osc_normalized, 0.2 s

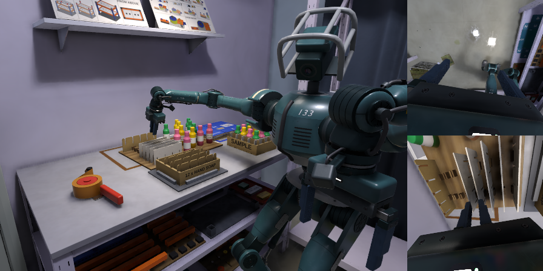R 436 -610 152, 8 -29 -95, -26 92 -30, 17. L 426 406 239, 0 0 -100, 0 -100 0, 110. Base. Camera 774 610 512, -44 -85 -29, -89 46 0

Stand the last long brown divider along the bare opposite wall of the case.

[0.078, -0.279, 0.000, -0.108, -0.035, 0.010, 0.70, 0.000, 0.000, 0.000, 0.000, 0.000, 0.000, -1.00, 0.000, 0.000, 0.000]
